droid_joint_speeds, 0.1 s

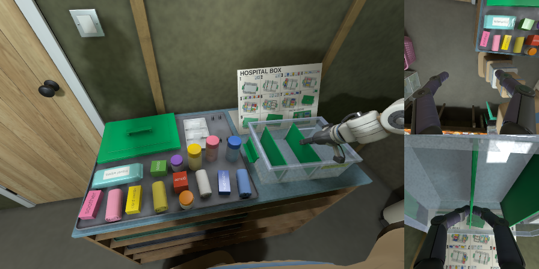R joints 104 93 -122 110 -42 -20 20, 380 -549 104, 51 -10 -85, 20 98 0, 0, tips 0 -8 144, 0 6 144. L joints 154 31 -139 95 -82 49 -137, 368 349 384, 0 0 -100, 0 -100 0, 91, tips 0 54 146, 0 -53 147. Torso joints 529. Base. Head -18 46. Camera 95 -27 599, 66 -21 -72, -31 -95 0

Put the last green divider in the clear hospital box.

[-0.05, -0.02, -0.04, -0.01, 0.09, -0.02, -0.01, 1.00, 0.000, 0.000, 0.000, 0.000, 0.000, 0.000, 0.00, 0.00, 0.00, 0.00, 0.00, 0.00, 0.00, 0.27, 0.000, 0.000, 0.000, 0.000, 0.000, 0.000, 0.000, 0.000, 0.000, 0.00, 0.00, 0.00]
